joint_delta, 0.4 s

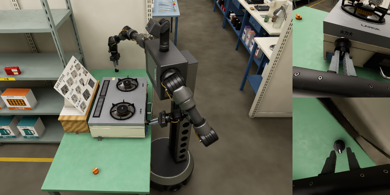R joints 76 78 -122 51 -49 24 -58, 302 -793 925, 0 0 -100, -75 -67 0, 28. L joints -28 37 -83 134 68 -2 -13, 193 146 966, 88 -29 -38, -31 -95 0, 12. Torso joints 886. Base. Camera 467 1164 2120, -18 -74 -65, -96 27 -4

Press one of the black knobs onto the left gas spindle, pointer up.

R500499500499500501500500 L513492507502496480496488 B500500500
